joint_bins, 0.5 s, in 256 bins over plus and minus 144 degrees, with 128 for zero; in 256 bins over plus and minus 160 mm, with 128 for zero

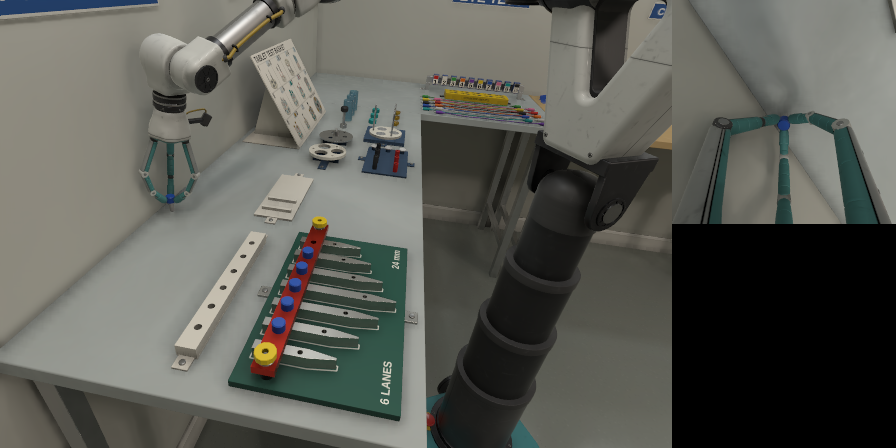R joints 87 56 -115 88 79 -58 -53, 626 -441 39, 14 -8 -99, -1 100 -8, 15, tips 0 -14 199, 12 7 199, -13 7 199. Torso joints 476. Base. Camera 539 383 473, -30 -79 -54, -95 31 7

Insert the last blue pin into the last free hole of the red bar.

131 130 129 133 128 124 131 0 128 128 128 128 128 128 128 128 128 128 128 128 128
